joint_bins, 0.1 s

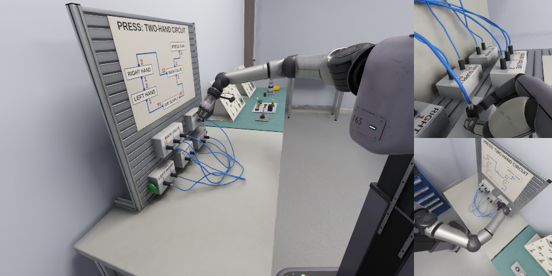R joints 61 84 111 78 -51 -52 -106, 512 -436 177, 49 -17 -86, 33 95 0, 2, tips 14 28 104, 14 49 106, 6 38 52, -8 36 47. Torso joints 823. Base. Camera 437 380 479, 6 -90 -44, -100 -3 -8

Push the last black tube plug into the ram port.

128 128 128 128 128 128 128 0 128 128 128 128 128 128 128 128 128 128 128 128 128 128 128 128
